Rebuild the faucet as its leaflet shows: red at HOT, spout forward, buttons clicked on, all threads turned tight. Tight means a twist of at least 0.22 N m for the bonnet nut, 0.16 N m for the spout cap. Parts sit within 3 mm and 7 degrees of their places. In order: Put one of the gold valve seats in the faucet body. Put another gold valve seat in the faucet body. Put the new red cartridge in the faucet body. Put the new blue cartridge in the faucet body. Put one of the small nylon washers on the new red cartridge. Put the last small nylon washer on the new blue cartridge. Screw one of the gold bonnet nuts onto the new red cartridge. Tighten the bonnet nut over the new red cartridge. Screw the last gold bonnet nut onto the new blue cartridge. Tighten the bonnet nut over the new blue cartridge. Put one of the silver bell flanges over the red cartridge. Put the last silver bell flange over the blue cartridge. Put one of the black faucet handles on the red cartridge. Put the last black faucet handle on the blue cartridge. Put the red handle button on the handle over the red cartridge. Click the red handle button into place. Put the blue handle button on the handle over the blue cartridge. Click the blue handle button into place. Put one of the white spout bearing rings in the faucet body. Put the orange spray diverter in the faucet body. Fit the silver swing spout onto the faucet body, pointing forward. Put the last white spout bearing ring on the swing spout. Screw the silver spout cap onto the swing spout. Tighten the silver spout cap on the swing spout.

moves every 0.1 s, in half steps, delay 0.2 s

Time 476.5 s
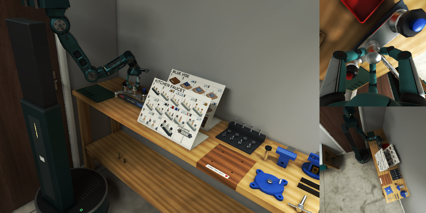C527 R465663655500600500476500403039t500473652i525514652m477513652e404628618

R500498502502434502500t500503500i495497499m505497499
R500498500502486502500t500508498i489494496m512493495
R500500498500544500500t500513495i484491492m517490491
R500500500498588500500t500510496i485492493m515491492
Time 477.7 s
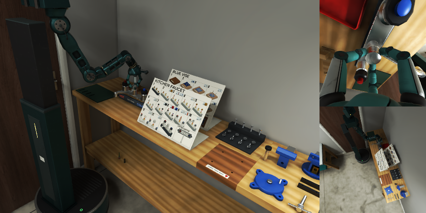C527 R466663655501600501423501436034t500475652i523513652m479512651e396631619

Rt500505498i493496497m507496497
Rt500502500i498499499m502498499
R500500500500492502500t500500501i501500500m499500500
R500500500498454502500t500499500
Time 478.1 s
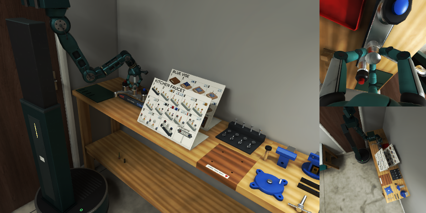C527 R466663655501600500423501436035t500474652i523513652m478512651e396631619

R500500500498412500500t500498500i501501500m499501500
R500500500500390500500m499501500
R500500500502386500500
R502500500502388500500
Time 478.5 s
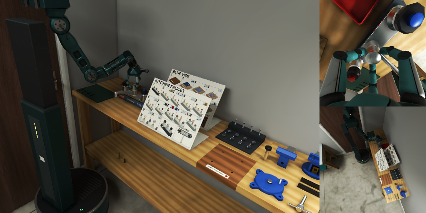C527 R465663655500600499466499406039t500472652i525514652m477513652e401629618

R502500500500396500500
R502498500500432502500t500499500m499501500
hold
R500498500500496500500
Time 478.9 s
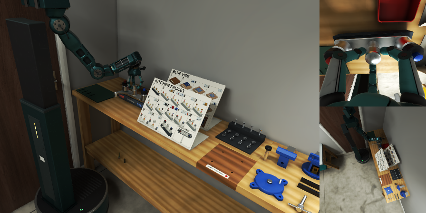C527 R466663655500600500534500406040t500472652i525515652m476514652e411624619

Rt500502501i499499501m501499501
Rt500504501i497498501m503498501
Rt500505500
Rt500506500i499500500m505497500
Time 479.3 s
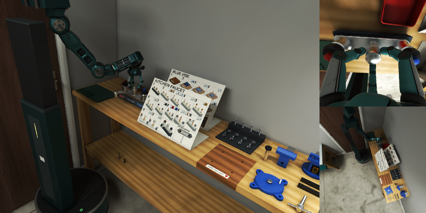C527 R466662655500600500536500407039t500473653i525514653m476514653e411623619

Rt500507497i491495496m509495496
R500502500t500519491i476486487m523487487
Rt500528484i465480477m534481476
Rt500527485m532481478
R500500500500506500500
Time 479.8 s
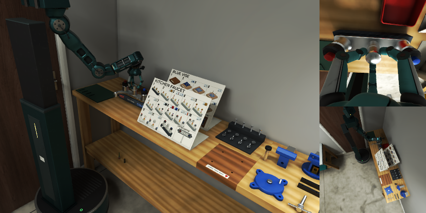C527 R465663655500600500536500407034t500476652i523513652m478513652e411623619

R502500500500536500500i466480477m533481477
R502500498500566500500t500527485i465480476m534481476
R500498498500582500500t500529483i463479473m537479473
R500498500500588500500i464480474m536480473
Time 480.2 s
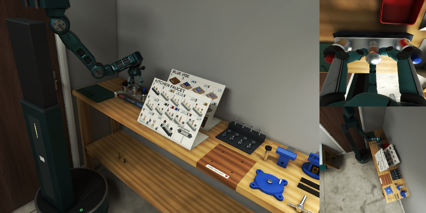C527 R466663655500600500520500402032t500477652i522513652m479512652e408625619

R500500500500590500500m536480473
R498500496500590498500t500527485m537479473
R494500494500590500500
R496498496500586500500i462479473m538479472
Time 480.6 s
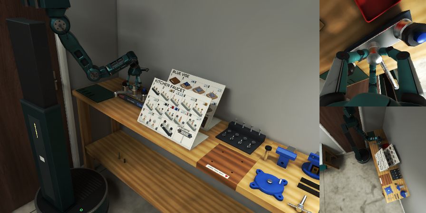C527 R466663655499600500461500408032t500480650i523513652m477513652e400630618

R498500494500556500500i462479473m537480473
R494500496500524500500t500525486i461479473m537480473
R496500496i461479472m537480473
Ri461479472m537481473
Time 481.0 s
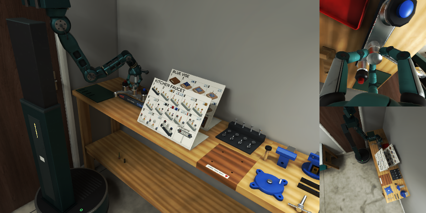C527 R466662655500600501424501435032t500479651i523513652m479512652e397631619

Rt500521490i469484481m529485482
Rt500507497i489494495m511494495
Rt500499500i501500500m500500501
Rt500499500m499500500
Rt500499500i501501500m499501500
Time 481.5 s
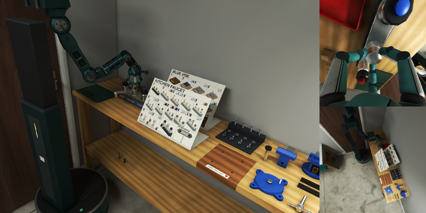C527 R466662655500600501423501436034t500476652i524514652m478513652e397631619

Rt500499499i502501500m498501499
Rt500496500i504502500m496502500
Rt500494500m496502500
Rt500494501i502501500
hold
